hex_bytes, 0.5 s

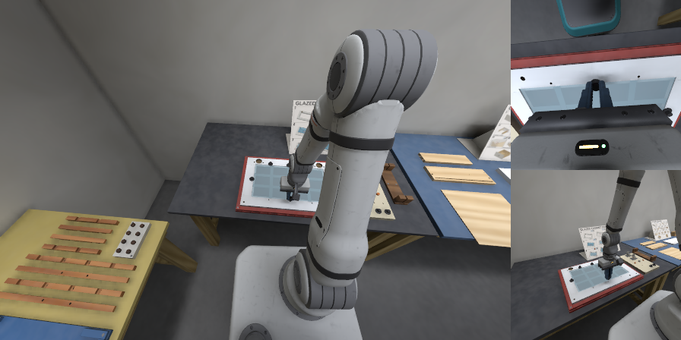R 157 663 384, 0 100 -1, -100 0 9, 12. Base. Camera 738, 0 78 63, 100 0 0

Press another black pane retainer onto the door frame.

7EFC298668188027FFFFF800800800
